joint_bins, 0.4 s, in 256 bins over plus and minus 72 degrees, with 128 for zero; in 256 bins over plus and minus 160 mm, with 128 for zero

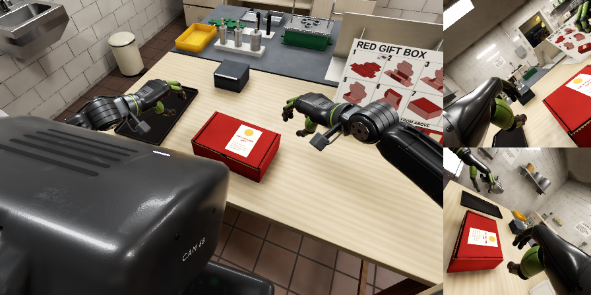R joints 90 57 -85 108 88 -36 3, 533 -121 1049, 25 28 -93, 60 70 38, 36, tips 15 21 124, 24 72 125, 6 72 125, -10 40 66, -21 39 60. L joints 46 68 -43 124 38 -41 43, 531 226 1042, 54 -20 -82, -76 30 -57, 36, tips 15 -21 124, 23 -72 125, 6 -73 125, -10 -41 66, -22 -39 59. Torso joints 405. Base. Camera 23 -121 1549, 59 25 -77, 32 -94 -5

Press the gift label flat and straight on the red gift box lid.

done
